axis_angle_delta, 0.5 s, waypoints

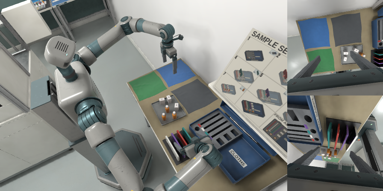R 474 -426 143, 0 68 -73, -100 0 0, 128. L 630 29 269, 0 0 -100, 0 -100 0, 128. Base. Camera 239 -775 1078, 13 63 -77, 90 -40 -18

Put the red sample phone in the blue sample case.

right position: -0.1 0.7 -1.3; rotation: 0.64 0.76 0.09 0.1; gripper: 3.7
left position: 0.0 0.0 0.0; rotation: 0.22 -0.98 -0.01 0.1
base: 0.0 0.0 0.0
